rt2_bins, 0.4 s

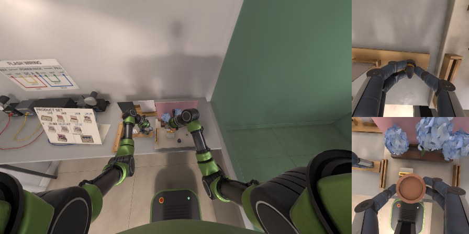R 543 -16 980, 36 7 -93, 19 -98 0, 50, tips 0 -33 145, 12 33 146, -12 34 146. L 605 205 820, 0 0 -100, -3 -100 0, 14, tips 0 16 145, 12 -16 146, -12 -14 147. Base. Camera 108 -4 1669, 60 -4 -80, -6 -100 0

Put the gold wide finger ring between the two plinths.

0 137 94 86 126 131 114 184 128 128 128 128 128 128 128 128 128 128 128 147 128 128 128 255 128 127 128 128 129 128 128 128 128 128 128 128
